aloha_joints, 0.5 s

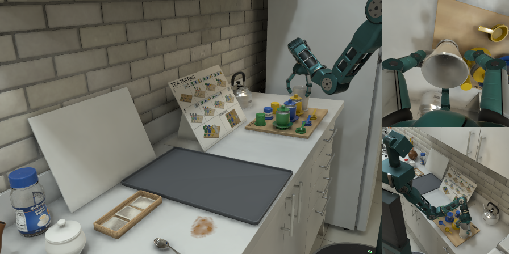R joints 58 27 100 -43 -105 -124, 252 -421 113, -1 -7 -100, 68 73 -6, 89, tips 0 -53 152, 45 26 152, -46 26 152. Torso joints 777. Base. Camera 610 1269 539, 11 -93 -34, -99 -10 -5
[1.008, 0.465, 1.739, -0.745, -1.833, -2.159, 0.60, 0.000, -0.053, 0.152, 0.045, 0.026, 0.152, -0.046, 0.026, 0.152, 0.777, 0.000, 0.000, 0.000]

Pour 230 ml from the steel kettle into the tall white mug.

[1.008, 0.496, 1.771, -0.758, -1.879, -2.204, 0.64, 0.000, -0.056, 0.152, 0.049, 0.029, 0.152, -0.048, 0.028, 0.152, 0.777, 0.000, 0.000, 0.000]
